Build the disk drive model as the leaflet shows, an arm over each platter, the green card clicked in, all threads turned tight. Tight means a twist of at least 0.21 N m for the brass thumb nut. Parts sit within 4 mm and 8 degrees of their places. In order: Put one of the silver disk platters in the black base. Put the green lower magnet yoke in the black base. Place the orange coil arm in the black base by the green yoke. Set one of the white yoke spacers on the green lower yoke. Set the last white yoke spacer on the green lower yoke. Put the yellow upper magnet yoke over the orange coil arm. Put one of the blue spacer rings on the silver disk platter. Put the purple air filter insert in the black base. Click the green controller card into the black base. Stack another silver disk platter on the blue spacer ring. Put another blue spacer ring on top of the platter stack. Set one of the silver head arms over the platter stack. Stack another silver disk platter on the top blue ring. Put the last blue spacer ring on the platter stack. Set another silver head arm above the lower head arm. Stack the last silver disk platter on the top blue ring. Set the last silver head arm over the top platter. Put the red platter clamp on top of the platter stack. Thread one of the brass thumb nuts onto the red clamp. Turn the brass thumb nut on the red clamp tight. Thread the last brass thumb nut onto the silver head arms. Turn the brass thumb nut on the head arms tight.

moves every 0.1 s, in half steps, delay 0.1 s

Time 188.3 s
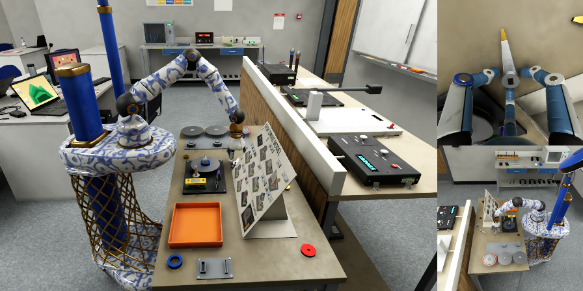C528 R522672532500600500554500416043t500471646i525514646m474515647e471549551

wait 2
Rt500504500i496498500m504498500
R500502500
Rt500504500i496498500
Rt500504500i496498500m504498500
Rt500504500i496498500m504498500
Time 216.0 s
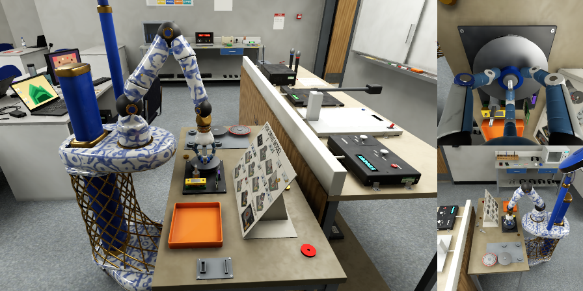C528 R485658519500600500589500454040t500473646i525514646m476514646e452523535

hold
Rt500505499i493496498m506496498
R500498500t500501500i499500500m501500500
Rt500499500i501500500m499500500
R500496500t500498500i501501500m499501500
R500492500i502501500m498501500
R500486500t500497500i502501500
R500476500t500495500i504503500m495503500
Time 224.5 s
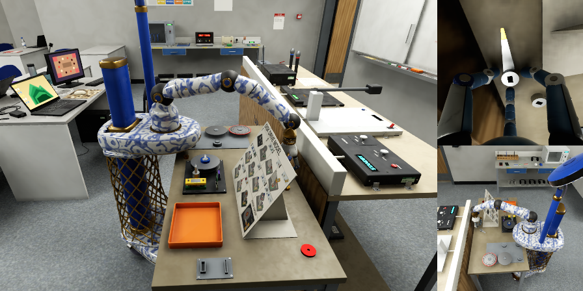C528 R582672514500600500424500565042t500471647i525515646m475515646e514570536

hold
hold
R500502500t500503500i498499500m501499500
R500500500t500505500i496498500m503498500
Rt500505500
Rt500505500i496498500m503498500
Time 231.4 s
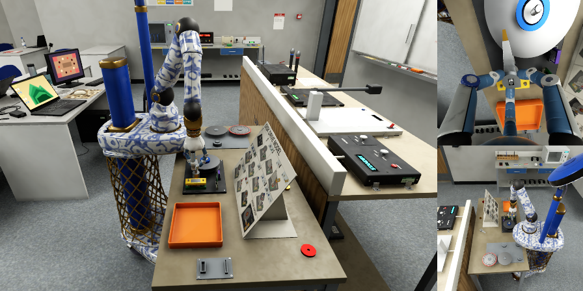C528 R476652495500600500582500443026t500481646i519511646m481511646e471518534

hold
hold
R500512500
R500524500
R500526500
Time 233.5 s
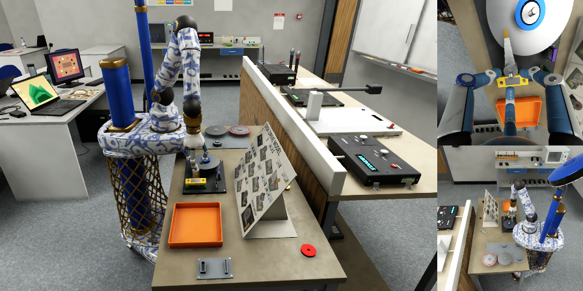C528 R476645495501600500582499443038t500473646i524514646m477513646e466515539

R500486500
hold
hold
hold
hold
hold
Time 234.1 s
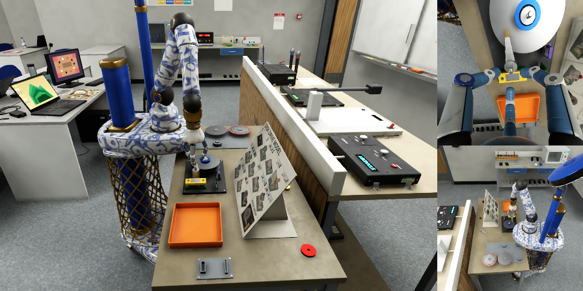C528 R476644495500600500582500443040t500472646i524514646m476514646e465514540

B492498500
B481493500
B472490500
B475491500
B485495500
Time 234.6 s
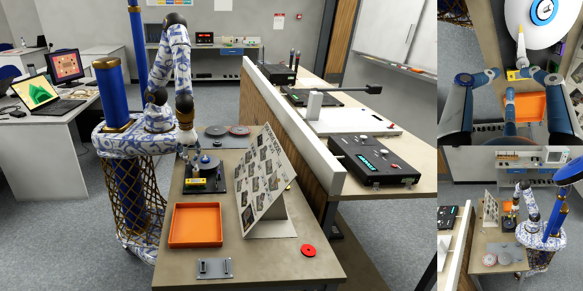C528 R466643493500600500582500443040t500472646i524514646m476514646e456514538

hold
hold
hold
hold
hold
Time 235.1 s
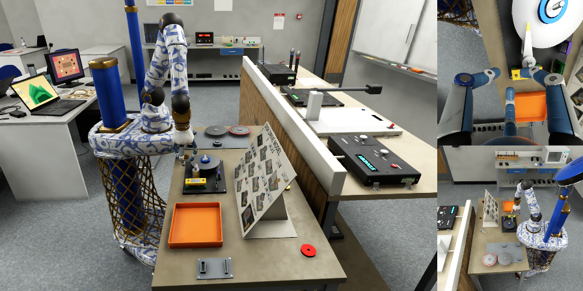C528 R465644493500600500582500443040t500472646i524514646m476514646e454514538

hold
R513500510t500495500i504502500m495503500
R528498525t500489500i509505500m490505500
R554498551t500484500i513508500m486508500
R574496574t500482500i516509500m484509500
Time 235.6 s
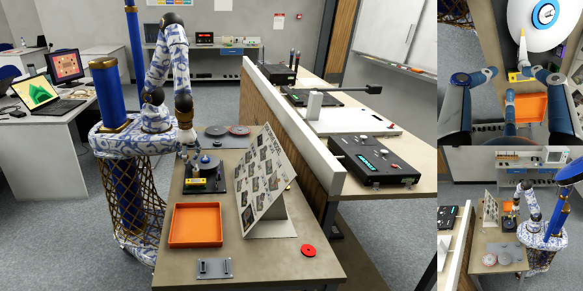C528 R471643498500600500582500443058t500462646i532518646m468518646e455514542

R582496593500496500500t500482500i517510500m484509500
R580496605501492498500t500482500i517510500m484509500
R570496617501490498500t500482500i516509500m484509500
R559496624501490498500t500483500i516509500m484510500
R547498627503490500500t500483500i516509500m484510500
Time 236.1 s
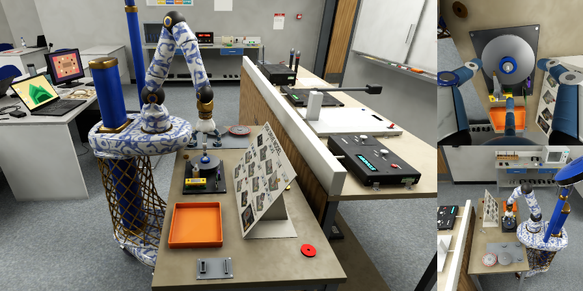C528 R490643526500600499586500448115t500434647i556533647m444532647e455513556

R536500631503490500500t500484500i515508500m485509500
R528502635503488500500t500490500e486500553
R518504635501488498500e486502553
R512506635501490498500t500499500e487504551
R507508636504490498500e492506552
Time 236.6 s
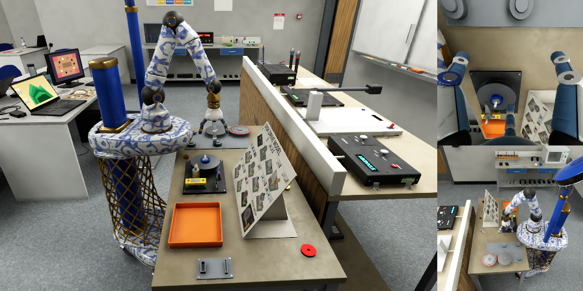C528 R496644561500600498590500456142t500418647i571541647m429541647e452513571

R504512636504490498500e495510555
R501514636503490500500e496516556
R500518638503488500500e497522562
R498520637503488500500
R498524634503492500500
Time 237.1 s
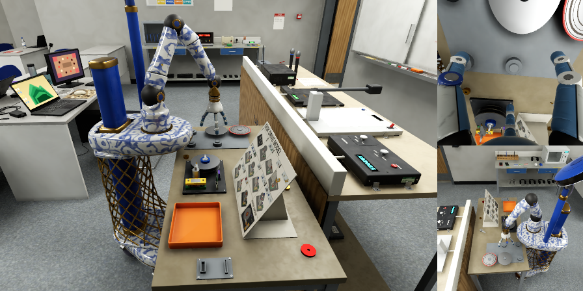C528 R496648596500600499594500465142t500418647i571541647m429541647e450518587

R499530630503496500500
R503534618
R507536597
R509532566
R507524536
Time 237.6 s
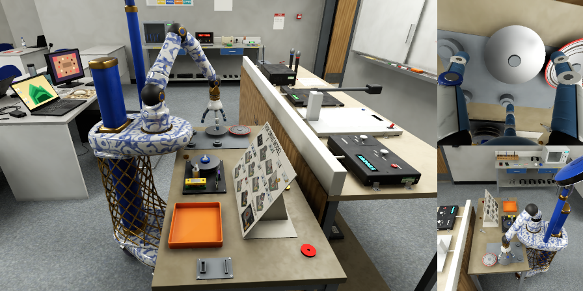C528 R496656623500600499594500467142t500418647i571541647m429541647e451528604

R506514515
hold
hold
hold
hold
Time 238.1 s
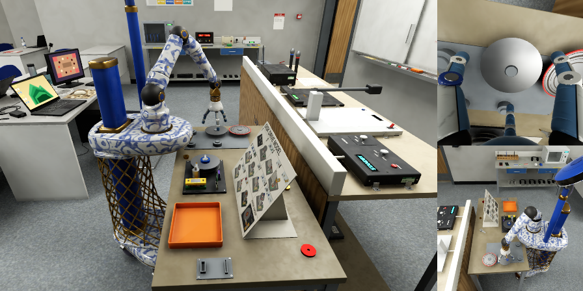C528 R497658625500600500594500467142t500418647i571541647m429541647e453530605

hold
R501498498
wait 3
R501512496
R502524494
R504538495
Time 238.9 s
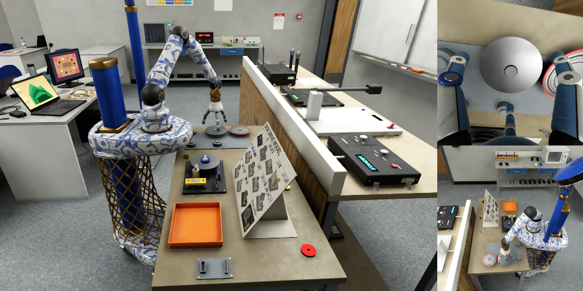C528 R497660624500600500594500467142t500418647i571541647m429541647e454531605

R502546497
R501540498
R501526498
R500512500
hold
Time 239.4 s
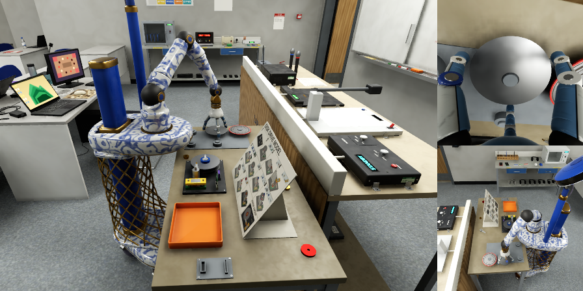C528 R497669624500600500594500467142t500418647i571541647m429541647e459536608

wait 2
R500500500t500506500i495498500m505497500
R500502500t500511500i491495500m509494500
Rt500503501i495498502m505497502
Rt500507502i490494503m510494503
Rt500512504i483490505m517490505
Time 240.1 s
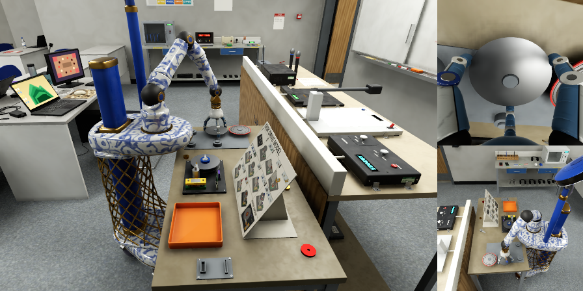C528 R497669624500600500594500467137t500423647i566538647m434538647e459536608

Rt500514503i482489504
hold
hold
R500494500
R500486500m516491503
R500478500
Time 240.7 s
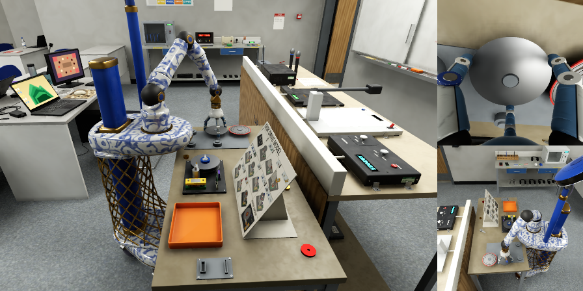C528 R497668624500600500594500467133t500425648i565538648m436537648e458535607

R500472497
R501466493
R500462484i484488503
R503464454
R504466421
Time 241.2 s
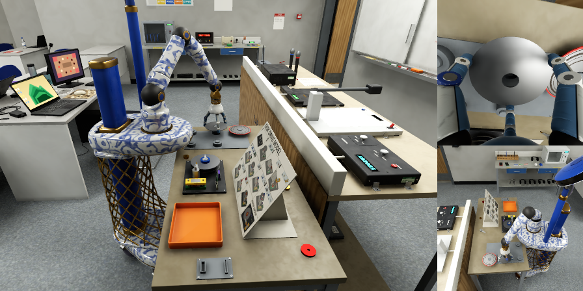C528 R498659617500600500594500467133t500425648i565537648m437537648e455529602

R505466394499498502500e502462443
R504466380
R501466373
R498468371
R497468372499498502500
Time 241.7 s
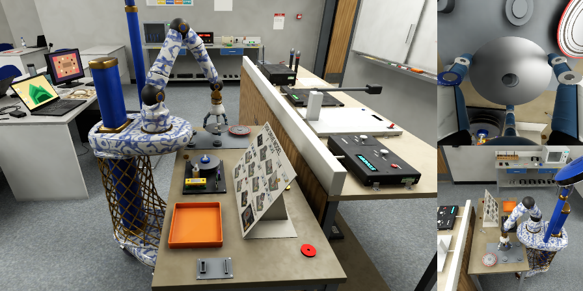C528 R499650586500600501595500468133t500425648i565537648m437537648e456519584

R494470373
R491472370
R487474369497498500500
R484476369
R480480371
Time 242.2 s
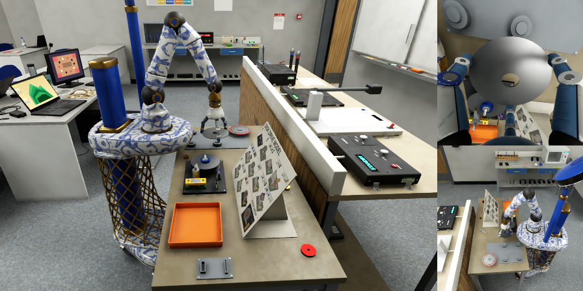C528 R496644556500600501595500470133t500425648i565537648m437537648e453513566

R476486370i483488504m514491503
R470496371
R463512376e523508462
R462528388
R471548418
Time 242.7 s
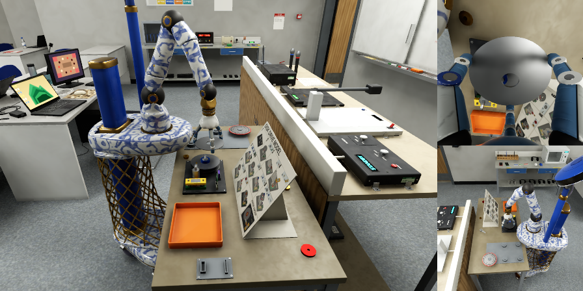C528 R489645525500600501595500470133t500424648i565537648m437536648e456513553

R482560452
R492554478
R496536492
R498518499
hold
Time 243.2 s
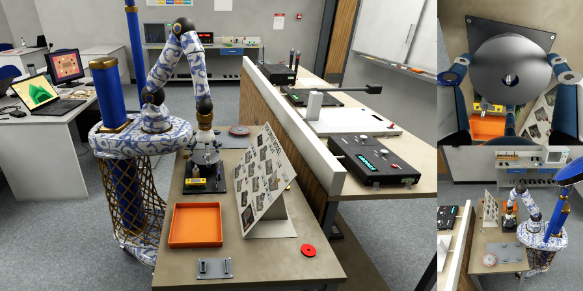C528 R486656518500600500595500470133t500424648i565537648m437536648e466519545

hold
hold
R496500502
R495504503500498500500
R496506502
R500506500
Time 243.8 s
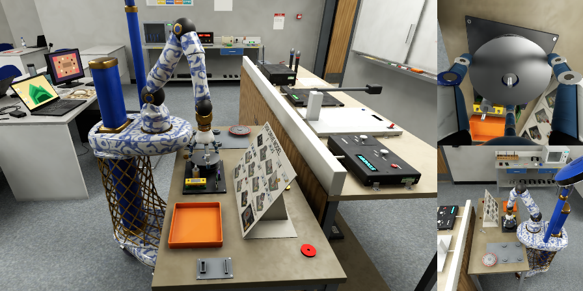C528 R486657519500600500596500471133t500424648i565537648m437536648e466519544

R500506500
R500506500
hold
Rt501513503i484487504m513491503
hold
hold
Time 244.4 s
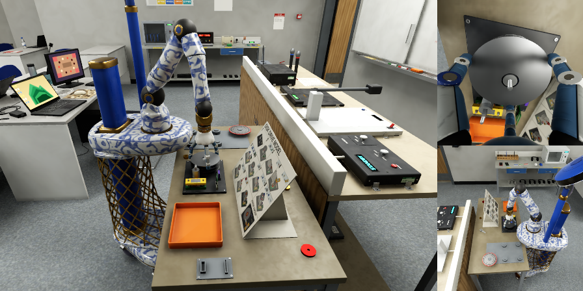C528 R486658519500600500596500471135t500423648i566537648m436537648e467520543

Rt501507502i492494503m507496502
Rt500501500i500501500m500501500
R500498500t500499500i501501500m499501500
R500496500t500499500i501501500m499501500
R500492500t500498500i501500500m498501500
R500488500t500498500
R500482500t500498500
R500478500t500498500i501501500m498501500
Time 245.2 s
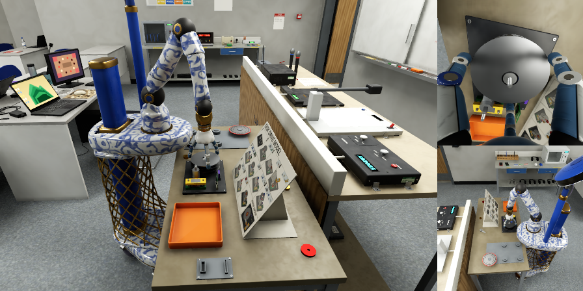C528 R486655519500600500596500470140t500420647i568538648m433539648e465518545

R500480500i502502499m497501499
R499486502t500499499i502502499m497502499
R500492500i502502499
hold
Rt500499500
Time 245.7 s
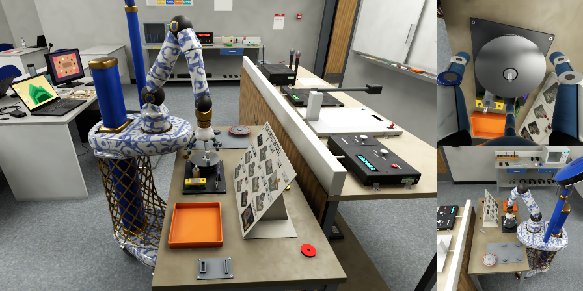C528 R486652519500600500596500471142t500418646i570540647m430541647e463517547

hold
R500496500t500504500i498499500m501499499
R504484501t500510500i493496500m506496500
R511470506t500512500i490494500m510494500
R534464527500494500500t500510500i490495500m510495500
R560466550500484500500t500507500i491495500m509495500
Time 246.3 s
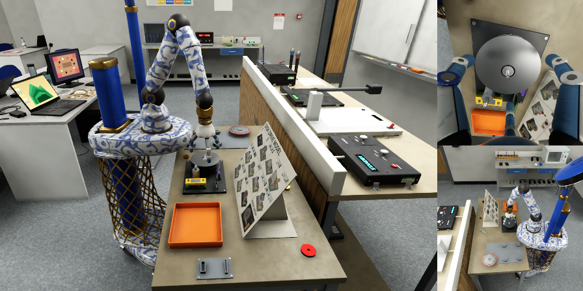C528 R489647521500600500596500472124t500430647i560535647m439535647e459515551

R585482570500474500500t500506500i490495500m509495500
R597500580500468500500t500505500i491494500m509495500
R608514576500464500500t500506500i491494500m509495500
R614522568501462498500t500507500i490494500m509495500e567542535
R620528552501462498500t500508500i490495500m509494500
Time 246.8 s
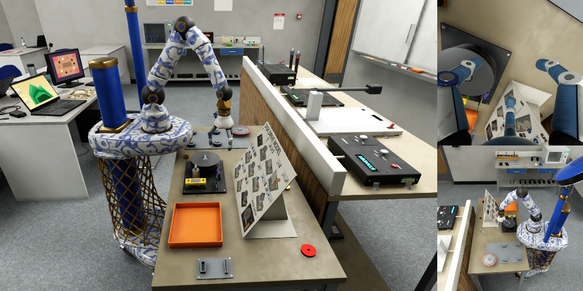C528 R514647540499600499600501500097t500440647i547527647m452528647e469520562

R624532537501462498500t500508500i490495500m509494500
R626532516501462498500t500508500i490494500m510494500
R626532499501464498500t500508500i490494500m510494500
R629534480502472497500t500508500i489494500m511494500
R626534467501480496500t500511500i490494500m511494500
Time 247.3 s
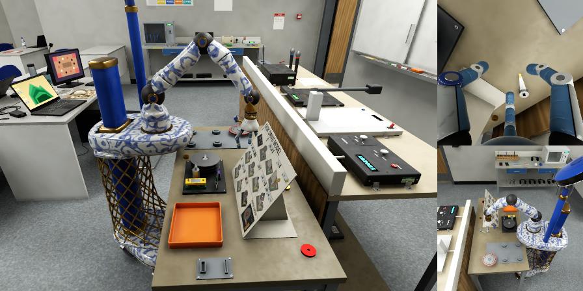C528 R546655544498600500595502531066t500452647i532519647m466519647e489538562

R609530457t500512500i495497500m506497500
R589526456t500512500i497498500m505498500
R563522463t500503499i496498499m505497499
R536516475t500508497i487492495m513492495
R516508487t500505500i499500500m500500499
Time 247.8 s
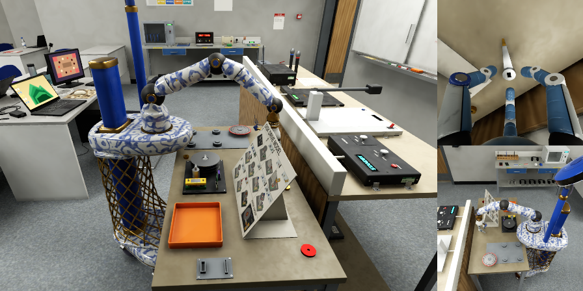C528 R567662535499600500594501535042t500466646i523513646m477513646e500556555

R505504494t500506499i495497498m504497498
Rt500498501i506504502m494504502
Rt500500501
R500500497t500500501
R501510496500498500500
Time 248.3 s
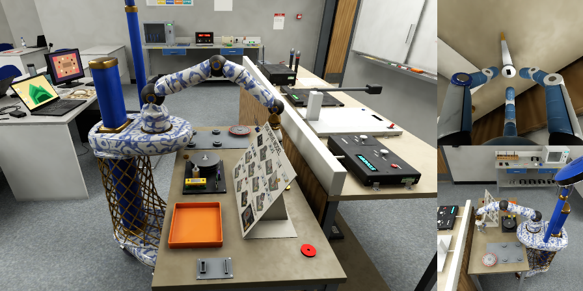C528 R568662534500600500594500535042t500470647i525515646m475515646e501557554

R501522493
R502538494
R502544494
R500540497e510528503
R501526498
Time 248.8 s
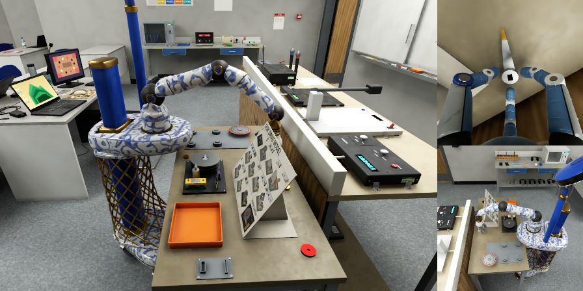C528 R568671533500600500593500536043t500470647i525515646m475515646e503563553

R500512500
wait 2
R500502500
Rt500503500i499498500m502499500
Rt500505500i497497500m504497500
R500500500
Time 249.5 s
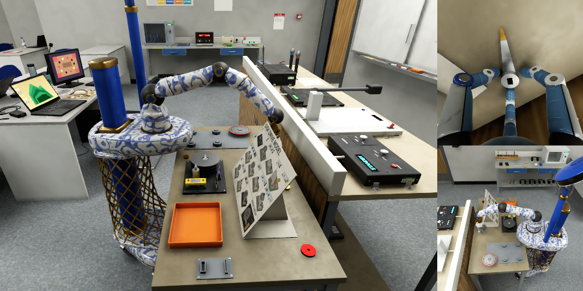C528 R568672533500600500593500536039t500473647i524514646m476514646e503564553

Rt500505500i496498500m504497500
Rt500505500i496498500m504498500
Rt500505500i496498500m504498500
Rt500505500i496498500m504498500
Rt500502499i498499499m502498499
Rt500506497i493496496m508495496
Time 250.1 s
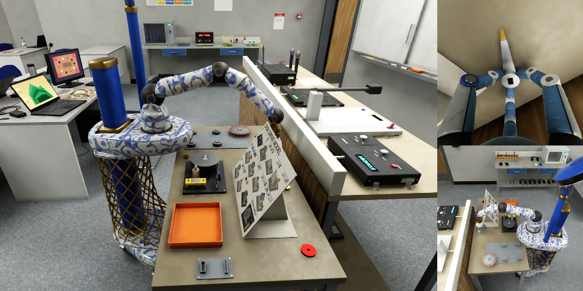C528 R568672533500600500593500536029t500478647i520512647m481511647e503564553

Rt500510495i488493493m513492493
R497498500t500511495i487492493m514492493
R489486504i487493495
R478470511i488493495m513493494
R450452521
R421442529
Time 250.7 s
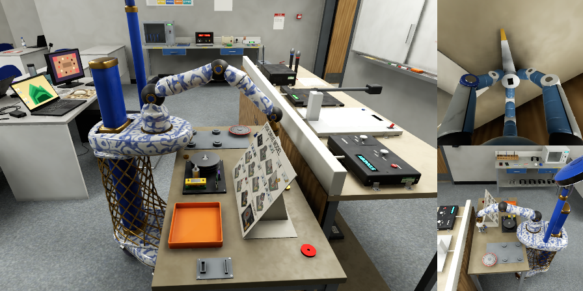C528 R565669535501600500593500536026t500480646i519511646m482511646e500556555

R395438529
R383438522
R383442509
R386446499500504503500
R389452485500520503500
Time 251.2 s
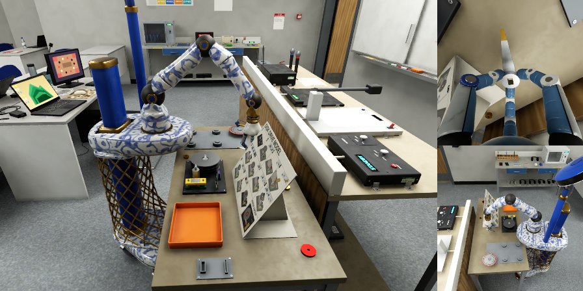C528 R535652539502600500594499535026t500480646i519511646m482511646e481530558

R390458474500538503500
R392462462502552504500e434452499
R391466451502558504500
R390470435500562503500
R393476425500562503500
